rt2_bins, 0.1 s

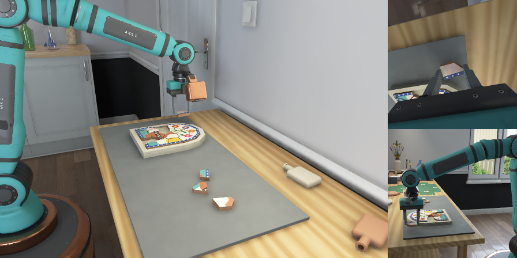R 628 -310 840, 0 0 -100, 92 -39 0, 50. Camera -158 -1074 1204, 69 62 -38, 67 -75 0

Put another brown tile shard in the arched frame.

0 123 127 130 128 128 156 150
